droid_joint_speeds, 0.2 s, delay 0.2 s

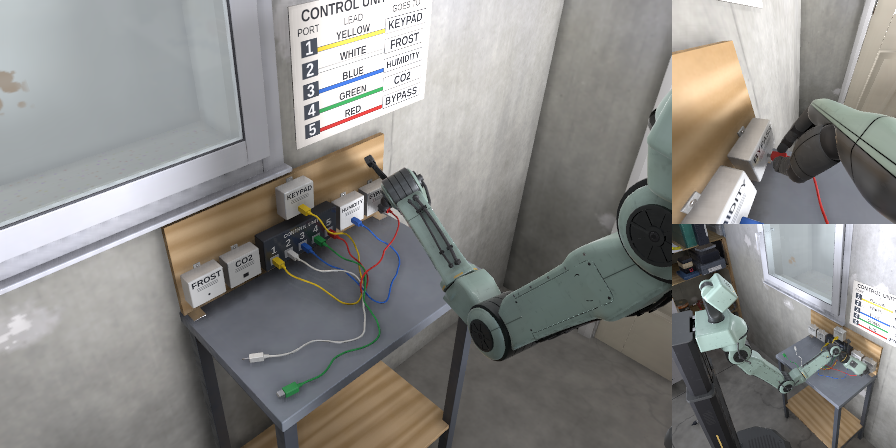R joints -9 26 87 -30 -73 91, 801 29 69, 57 23 -79, 35 -94 -3, 0, tips 19 42 148, 22 68 150, 8 54 76, -14 52 67. Torso joints 537. Base. Camera -260 513 834, 78 -25 -58, -32 -95 -1

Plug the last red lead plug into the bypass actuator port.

[-0.01, 0.03, -0.07, 0.03, 0.06, 0.02, 1.00, 0.005, 0.026, -0.016, 0.008, -0.026, -0.021, 0.000, 0.000, 0.000, 0.000, 0.000, 0.000, 0.000, 0.000, 0.000, 0.00]
